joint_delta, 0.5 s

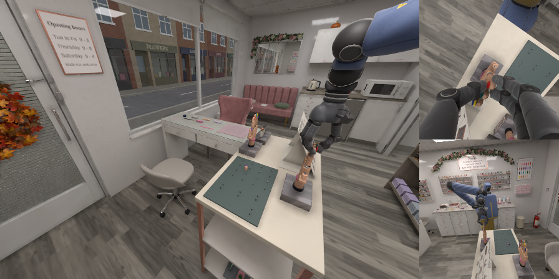R joints 143 30 -130 106 -71 40 53, 718 -203 1128, -2 -1 -100, -23 97 0, 7, tips 0 -16 177, 15 15 179, -15 12 178. Torso joints 568. Camera 141 26 1413, 83 30 -47, 34 -94 0

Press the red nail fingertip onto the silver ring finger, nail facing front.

R495501500502500497501493t500505498i500495498m500498499
